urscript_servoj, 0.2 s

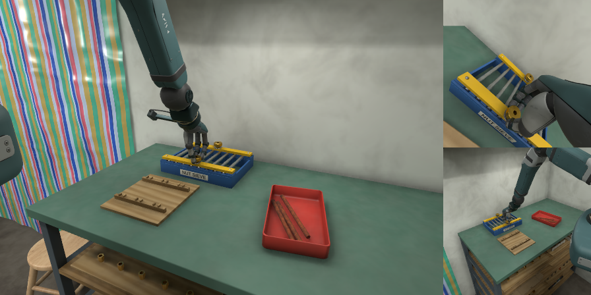R joints 19 61 94 -11 2, 643 -184 70, 0 2 -100, 94 -35 -1, 20, tips 12 28 124, 24 62 125, 5 64 125. Torso joints 765. Base. Camera -112 -331 393, 93 8 -36, 9 -100 0
servoj([0.3322, 1.0567, 1.6415, -0.1919, 0.0319])
rq_move(202)
set_thumb([0.012, 0.028, 0.124])
set_index([0.024, 0.062, 0.125])
set_middle([0.005, 0.064, 0.125])
set_torso([0.765])
set_base([0.000, 0.000, 0.0000])

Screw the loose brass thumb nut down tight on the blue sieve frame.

servoj([0.3509, 1.0562, 1.6746, -0.2439, 0.3368])
rq_move(241)
set_thumb([0.020, 0.062, 0.110])
set_index([0.021, 0.046, 0.119])
set_middle([0.006, 0.048, 0.118])
set_base([0.000, 0.000, -0.0004])
